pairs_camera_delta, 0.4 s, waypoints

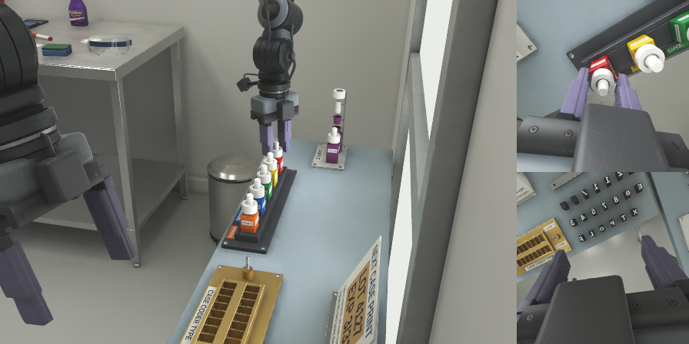R -162 95 498, 29 91 28, -49 39 -78, 94. L 38 -53 1204, 4 91 41, -80 27 -54, 36. Base. Camera 586, 1 -89 -46

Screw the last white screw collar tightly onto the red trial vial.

R: position x=+0 y=+0 z=+0 | L: position x=+1 y=+1 z=+0 rotation rx=+2.1 ry=-41.1 rz=-18.3 | base forward=+0 left=+0 turn_left=+0.0
